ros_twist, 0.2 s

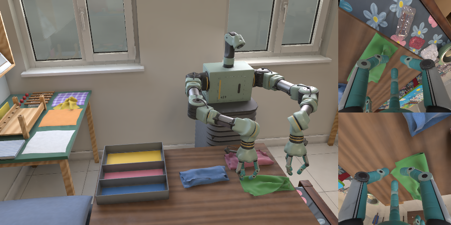R 657 -95 89, 15 -1 -99, -47 88 -8, 29, tips 0 -23 146, 20 11 147, -20 11 147. L 665 134 97, 20 0 -98, 46 88 9, 30, tips 0 23 146, 20 -12 147, -20 -12 147. Base. Camera 1638 -565 973, -88 11 -47, 13 99 -2

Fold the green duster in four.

right_twist: {linear: {x: -0.002, y: 0.001, z: 0.000}, angular: {x: 0.00, y: 0.00, z: 0.00}}
right_gripper: {position: 0.029}
right_thumb: {thumb_x: 0.000, thumb_y: 0.000, thumb_z: 0.000}
right_index: {index_x: 0.000, index_y: 0.000, index_z: 0.000}
right_middle: {middle_x: 0.000, middle_y: 0.000, middle_z: 0.000}
left_twist: {linear: {x: 0.000, y: 0.000, z: 0.000}, angular: {x: 0.00, y: 0.00, z: 0.00}}
left_gripper: {position: 0.030}
left_thumb: {thumb_x: 0.000, thumb_y: 0.000, thumb_z: 0.000}
left_index: {index_x: 0.000, index_y: 0.000, index_z: 0.000}
left_middle: {middle_x: 0.000, middle_y: 0.000, middle_z: 0.000}
cmd_vel: {linear: {x: 0.000, y: 0.000}, angular: {z: 0.00}}
